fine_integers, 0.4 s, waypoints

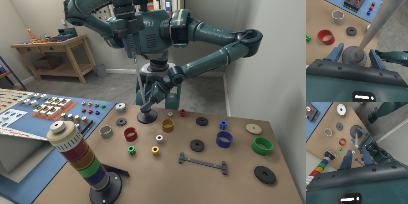R 388 100 339, -1 1 -100, -91 42 2, 31. L 392 102 97, 24 -73 -65, -95 -31 0, 78. Base. Camera 856 391 500, -71 -37 -60, -37 92 -13
38777,10021,33940,16820,-26446,-227,3061,39155,10207,9652,20030,-14537,9337,7795,0,0,0

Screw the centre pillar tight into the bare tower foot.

38691,10111,33982,16694,-26572,-230,3061,39155,10207,5452,20335,-14659,9056,7795,-62,5,2
